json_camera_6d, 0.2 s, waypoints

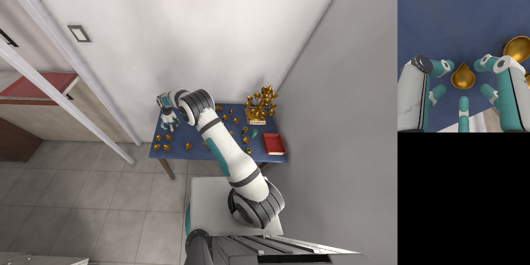R -207 -52 994, 0 55 83, -100 -3 1, 60, tips 0 -38 147, 37 -12 147, 22 30 147, -22 31 147, -37 -12 146. Base. Camera 845, 0 -55 -84
{"arm": {"position": [-0.207, -0.052, 0.994], "rotation": [-0.029, 0.833, -0.553, -1.000, -0.026, 0.013], "gripper": 0.060, "thumb": [0.000, -0.038, 0.147], "index": [0.037, -0.012, 0.147], "middle": [0.022, 0.030, 0.147], "ring": [-0.022, 0.031, 0.147], "little": [-0.037, -0.012, 0.146]}, "base": [0.000, 0.000, 0.000]}

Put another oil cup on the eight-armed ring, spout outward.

{"arm": {"position": [-0.207, -0.045, 1.004], "rotation": [-0.050, 0.836, -0.546, -0.999, -0.043, 0.025], "gripper": 0.050, "thumb": [0.000, -0.033, 0.147], "index": [0.032, -0.011, 0.147], "middle": [0.018, 0.025, 0.147], "ring": [-0.019, 0.027, 0.147], "little": [-0.033, -0.011, 0.146]}, "base": [0.000, 0.000, 0.000]}
